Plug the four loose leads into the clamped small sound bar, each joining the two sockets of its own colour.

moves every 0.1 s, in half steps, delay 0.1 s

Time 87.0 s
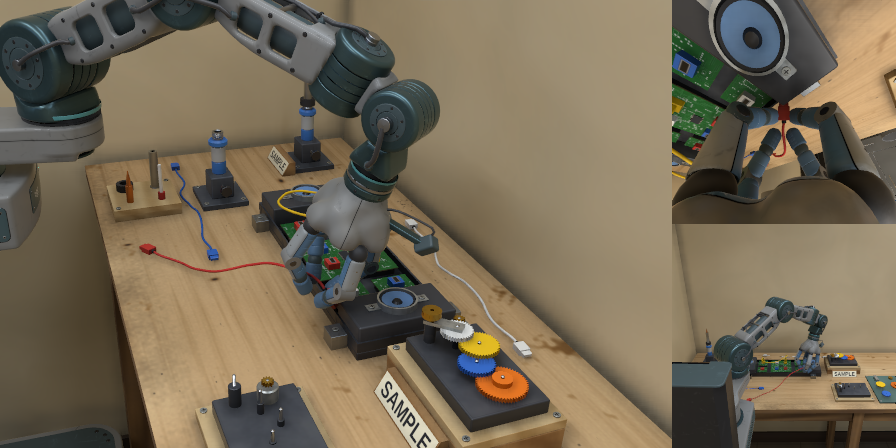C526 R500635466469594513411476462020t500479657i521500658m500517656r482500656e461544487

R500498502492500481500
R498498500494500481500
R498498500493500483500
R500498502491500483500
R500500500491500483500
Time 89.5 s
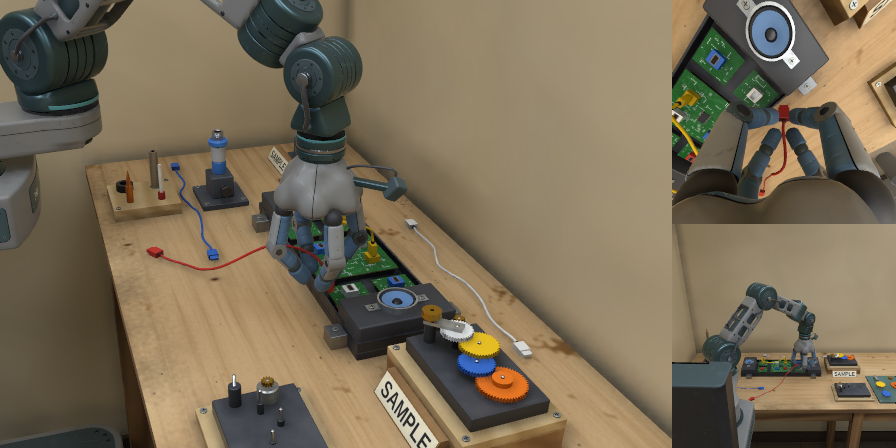C526 R499630470495600501411496454014t500480656i520500658m500513654r486500654e447528499

R506494571504438528500t500527483i459500470m500469476r531500476
R507498579501432534500t500525484m500474479r527500479
R507498579497432534500t500524485
R506498569496442528500
R505498555496456522500
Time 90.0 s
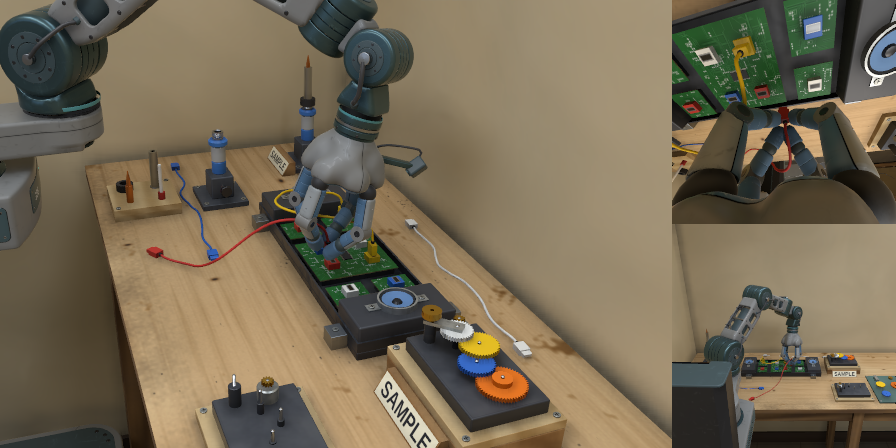C526 R500629489470595491453478415006t500482655i520500657m500508651r491500652e458534511

R503500530497476512500
hold
hold
R498500498500500500500
R500500500
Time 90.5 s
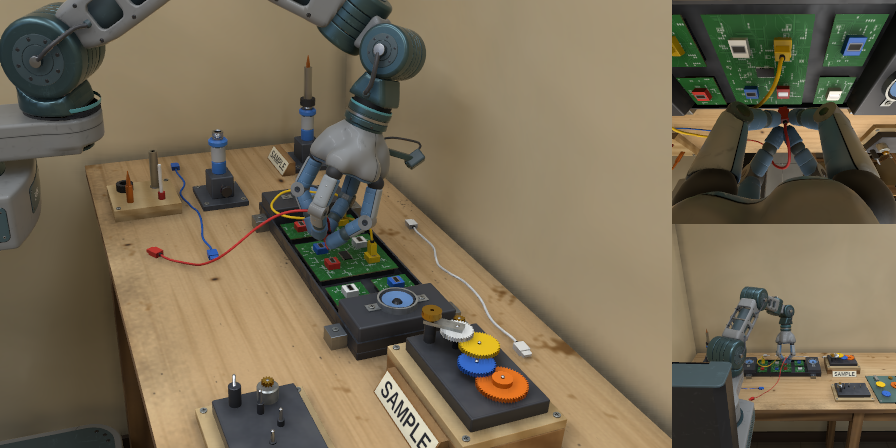C526 R500629492466593487464474410006t500482655i520500657m500508651r491500652e461536514

R500502502498500500500
R504508504492502497500
R505516506486504497500
R505518506484504497500
R505516506486504497500
R504512504
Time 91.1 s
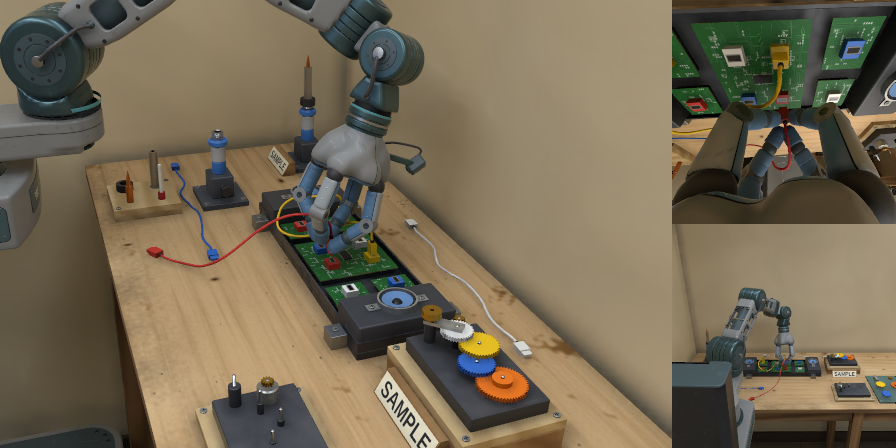C526 R501632493468593480461468413006t500482655i520500657m500508651r491500652e462538517

R500510502
R500510500
R500510500
R500510500
R500512500
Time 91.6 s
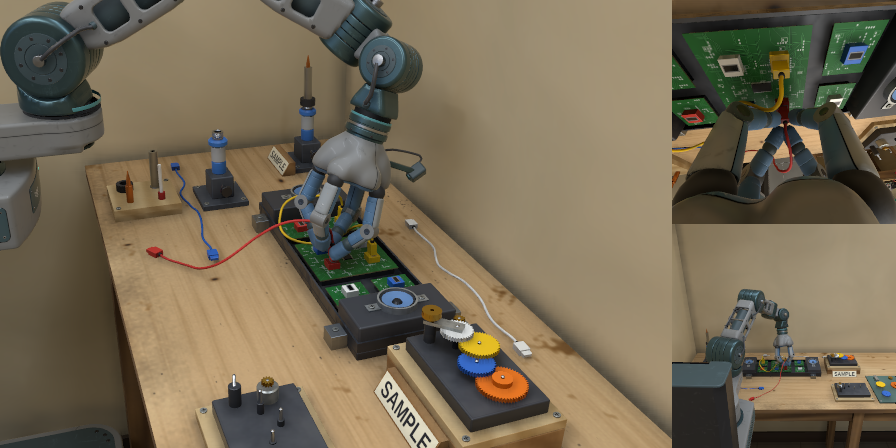C526 R501634494468592478460466415006t500483655i520500657m500508651r491500652e463539519

R498514498
R498516498
R498518498
R498520498
R498524498
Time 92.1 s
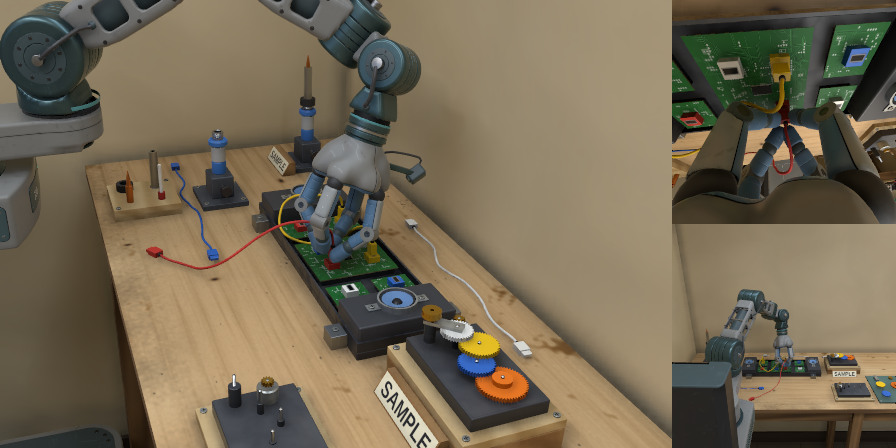C526 R501635494469592478460466415006t500483654i520500657m500508651r491500652e463540519

R498524498
hold
hold
R500510498t500521488i461500472m500477482r524500482
R500502498t500511494i474500484m500490492r511500492
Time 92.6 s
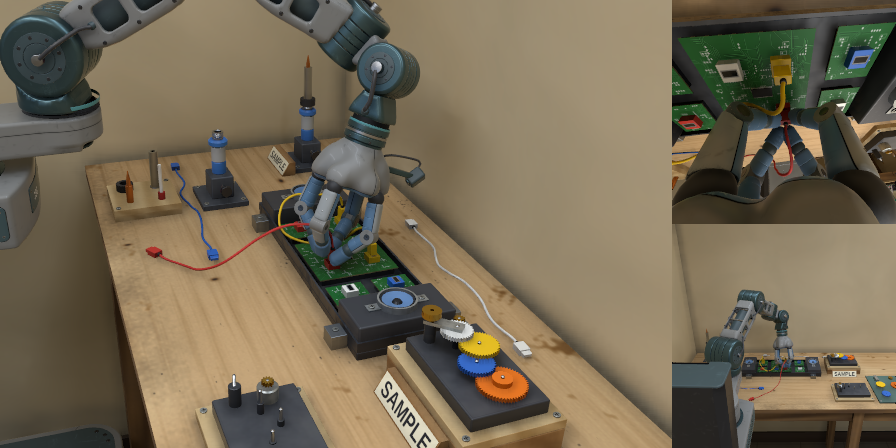C526 R501636494469592478460466415006t500483654i520500657m500508651r491500652e463540519

R500498498t500496501i496500496m500510503r492500502
R500496498t500489503i508500500m500520506r481500506
R500496500t500488503i509500500m500519506
R500496500t500489503i509500500
R500494500t500496502i504500501
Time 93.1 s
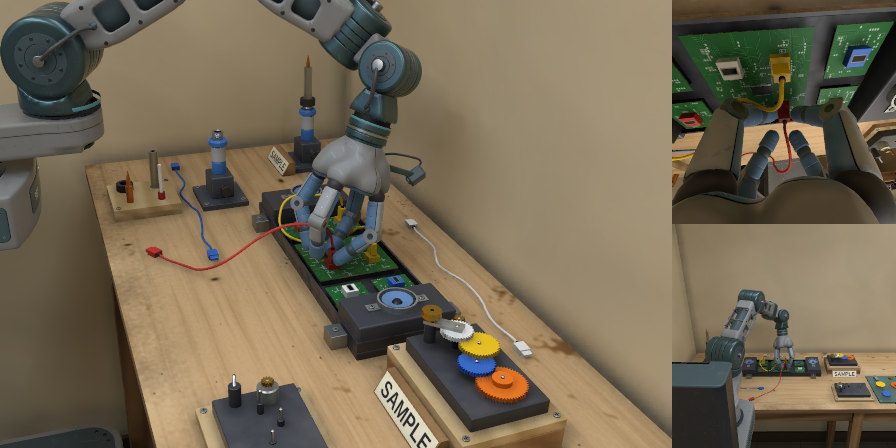C526 R501636494468592478460466415037t500471657i528500657m500526657r474500657e463540519

R500486498t500500501
R500466498502500496500t500502499i499500500
R496442500507498493500t500502499
R490412499511492491500
R478398500513480489500
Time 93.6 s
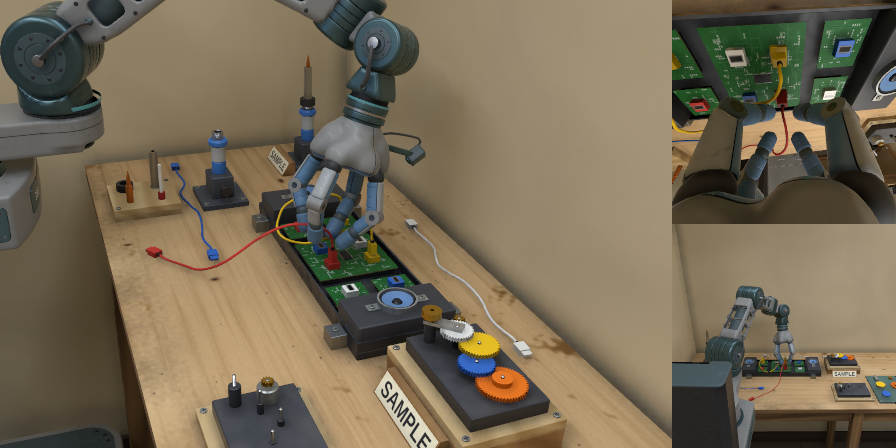C526 R501627494472594480460470413038t500471657i529500657m500528657r472500658e459535518

R450422504513452491500
R421458509510424495500
R406486514506408499500
R406496514504406500500
R406500514504406502500
